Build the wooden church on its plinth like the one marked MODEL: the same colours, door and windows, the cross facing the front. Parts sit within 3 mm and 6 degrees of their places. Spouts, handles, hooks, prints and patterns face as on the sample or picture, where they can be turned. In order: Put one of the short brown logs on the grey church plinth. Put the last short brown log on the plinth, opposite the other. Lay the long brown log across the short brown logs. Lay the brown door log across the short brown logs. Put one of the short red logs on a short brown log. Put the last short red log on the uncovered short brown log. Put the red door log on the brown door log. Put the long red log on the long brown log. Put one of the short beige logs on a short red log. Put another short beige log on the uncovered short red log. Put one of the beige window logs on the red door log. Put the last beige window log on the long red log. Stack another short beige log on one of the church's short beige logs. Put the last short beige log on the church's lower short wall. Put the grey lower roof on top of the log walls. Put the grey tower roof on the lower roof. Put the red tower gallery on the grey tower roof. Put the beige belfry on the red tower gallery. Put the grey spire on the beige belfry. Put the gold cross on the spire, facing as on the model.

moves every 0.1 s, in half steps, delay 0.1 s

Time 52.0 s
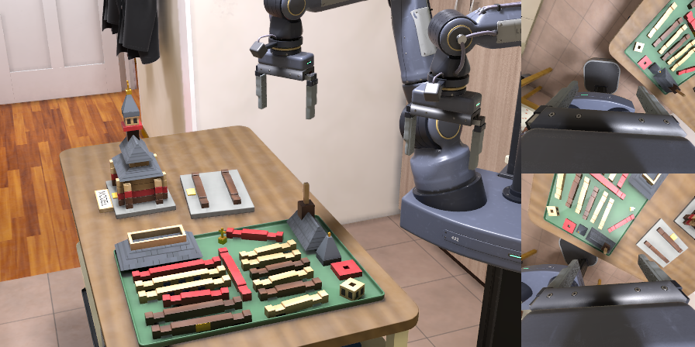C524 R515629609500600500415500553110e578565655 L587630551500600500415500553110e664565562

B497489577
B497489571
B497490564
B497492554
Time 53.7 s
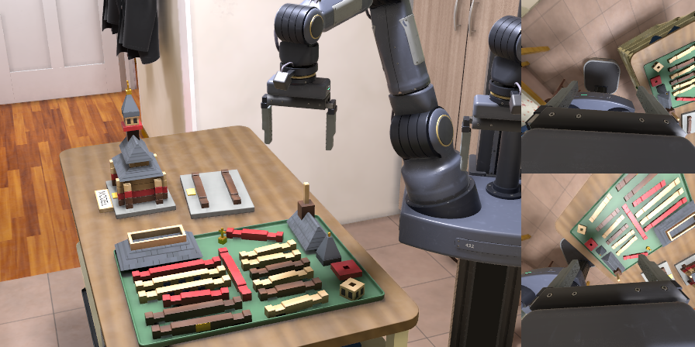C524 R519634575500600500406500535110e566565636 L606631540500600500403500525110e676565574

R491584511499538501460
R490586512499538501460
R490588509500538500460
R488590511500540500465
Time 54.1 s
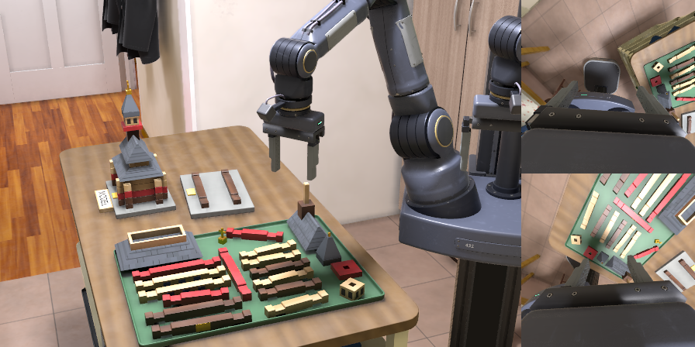C524 R517652577500600500419500559056e563565633 L606631540500600500403500525110e676565574

R490590509500540500500
R490592512500540503500
R488594511500538503500
R488598511499538501500
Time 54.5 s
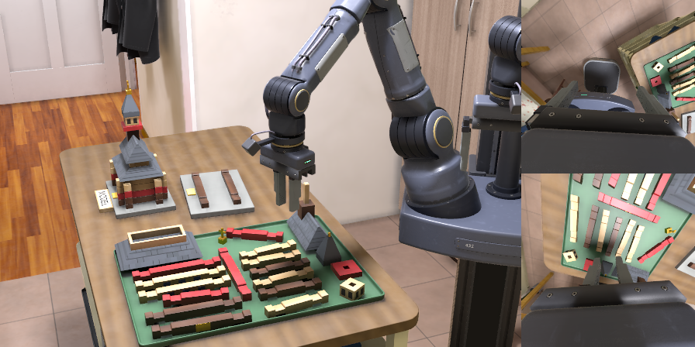C524 R514668578500600500436500577028e558567628 L606631540500600500403500525110e676565574

R490598509500538500500
R491592508500534500500
R493582507499528501500
R495562507499518501500
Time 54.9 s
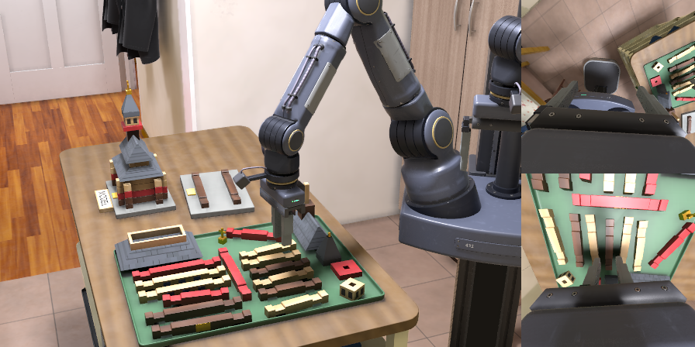C524 R511691580500600500461500592028e546574616 L606630540500600500403500525110e676565574

R501538504
R503516500
hold
R501496501
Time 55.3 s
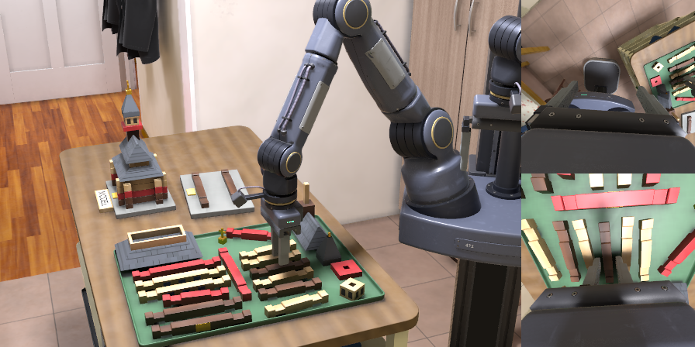C524 R511699581500600500466500594028e543576613 L606630540500600500403500525110e677565574

hold
R501498501
R501506499
R501514499
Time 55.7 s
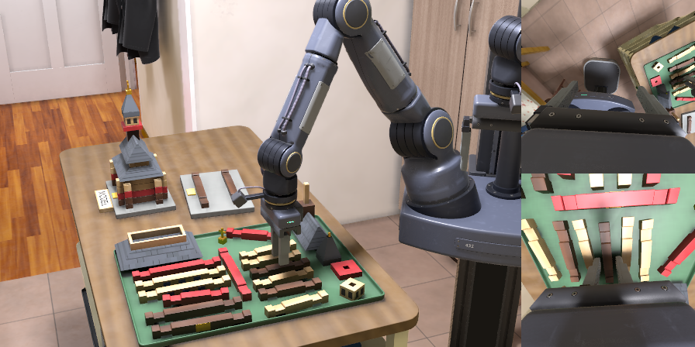C524 R511699581500600500466500594028e543576613 L606630540500600500403500525110e676565574

R501524499
R501530501
R501526501
R503516503
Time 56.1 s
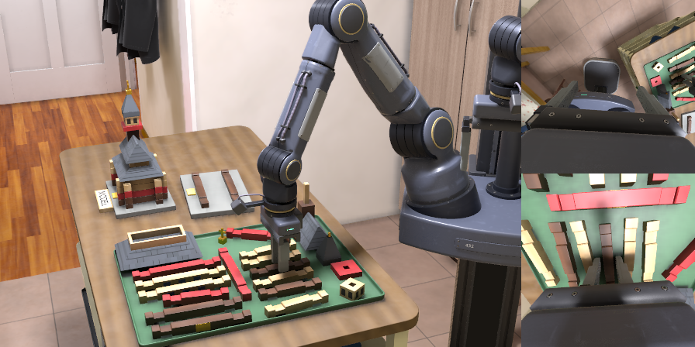C524 R511704580500600500466500594028e540579610 L606631540500600500403500525110e676565574

hold
hold
R503498500
R503500500500500500480
hold
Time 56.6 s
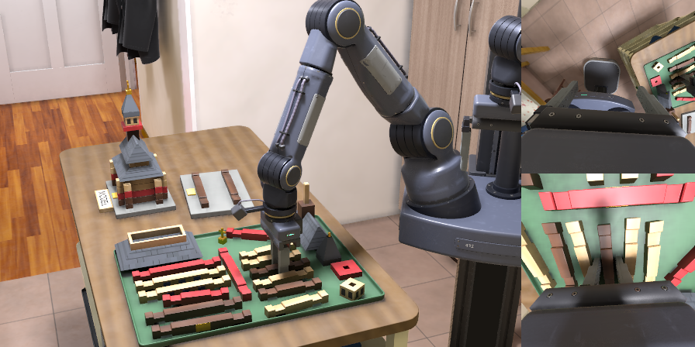C524 R511705580500600500466500594028e540580609 L606630540500600500403500525110e676565574

R501498501
hold
hold
hold
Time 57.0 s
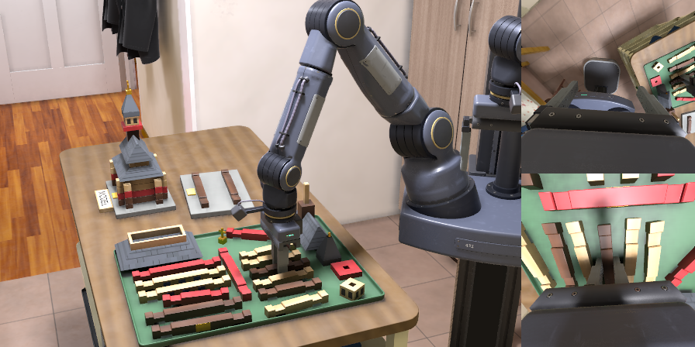C524 R511706580500600500466500594018e539580609 L606630540500600500403500525110e676565574

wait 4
R504496502
hold
hold
hold
R501482501
R501466504
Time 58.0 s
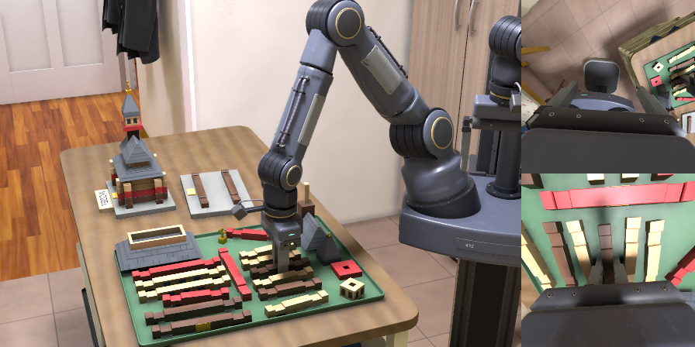C524 R511705580500600500466500594018e540579610 L606631540500600500403500525110e676565574

R495452518
R487450536500502500500
R472452567500504500500
R461462590500504500500
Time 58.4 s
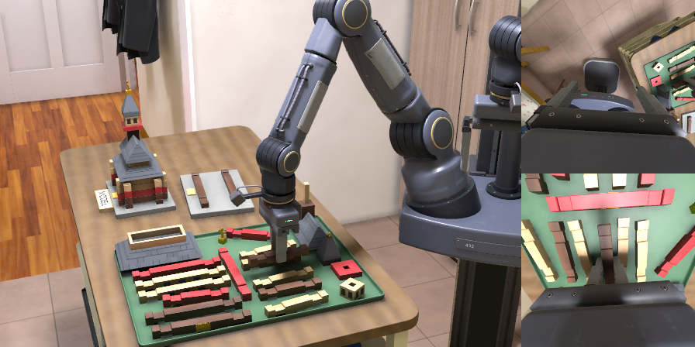C524 R509696585500600500467500594018e545574617 L606630540500600500403500525110e676565574

R453472606500506500500
R453480606500506500500
R453486606500506500500
R452488607
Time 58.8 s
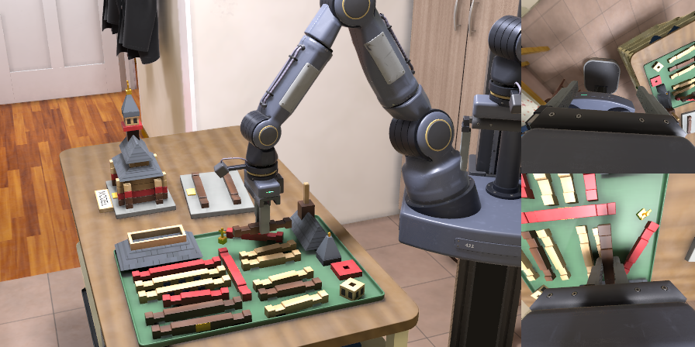C524 R499691606500600499470501595018e547573624 L606630540500600500403500525110e676565574

R452490610501504501500
R453494609501506501500
R453496609501506501500
R452498610500506500500
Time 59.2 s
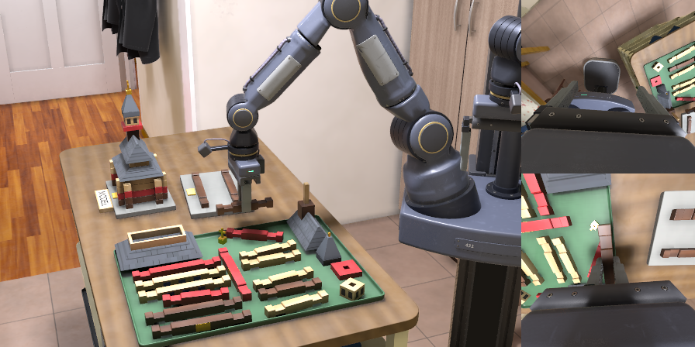C524 R489690628500600500474500597018e543575628 L606630540500600500403500525110e676565574

R452502607500506500500
R452506607
R459510595501504501500e461536531
R467512579501504501500
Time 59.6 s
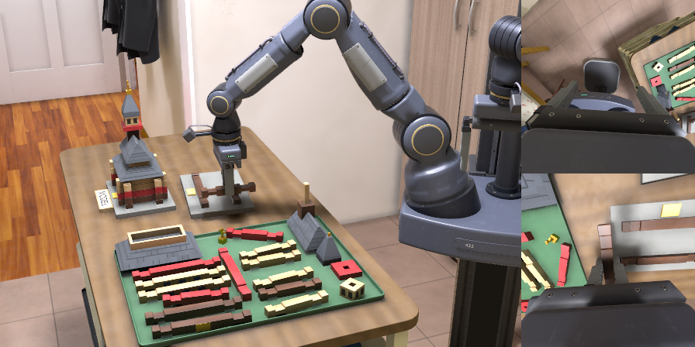C524 R479691650500600500477501597018e535582633 L606630540500600500403500525110e676565574

R481518547
R494522520
R500516503
hold
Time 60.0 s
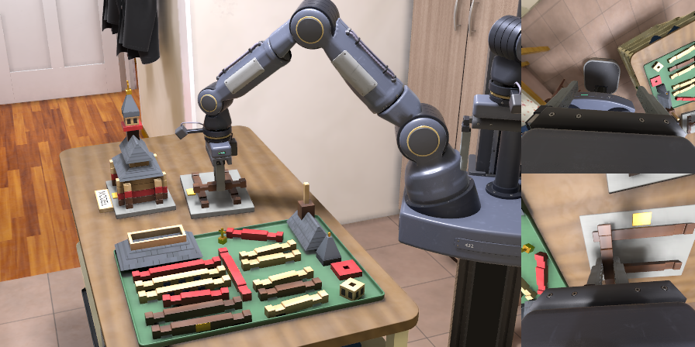C524 R475695659500600500479500598018e531586635 L606630540500600500403500525110e677565574

hold
hold
R501508499
R501518499
R501524499
